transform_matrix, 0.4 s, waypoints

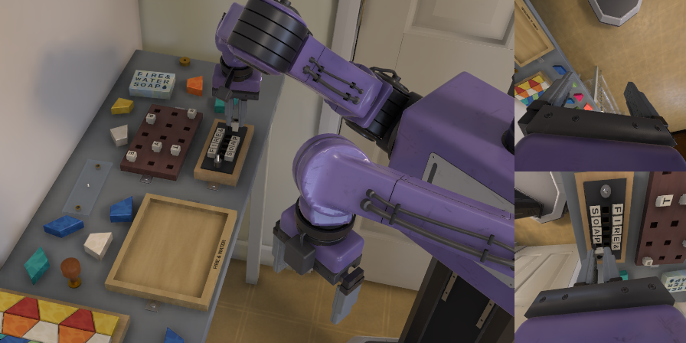R 118 -549 81, 0 0 -100, 67 -74 0, 15. L 419 -67 279, 0 0 -100, 0 100 0, 94. Camera 821 213 973, -50 -49 -71, -73 68 5
right matrix: 0.745 0.667 -0.002 0.118 0.667 -0.745 -0.003 -0.549 -0.003 0.001 -1.000 0.081; gripper: 0.015
left matrix: -1.000 -0.002 0.000 0.419 -0.002 1.000 0.000 -0.067 0.000 0.000 -1.000 0.279; gripper: 0.094

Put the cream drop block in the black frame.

right matrix: 0.813 0.583 -0.002 0.116 0.583 -0.813 -0.002 -0.546 -0.003 0.001 -1.000 0.061; gripper: 0.000
left matrix: -1.000 -0.009 0.000 0.419 -0.009 1.000 -0.001 -0.067 0.000 -0.001 -1.000 0.279
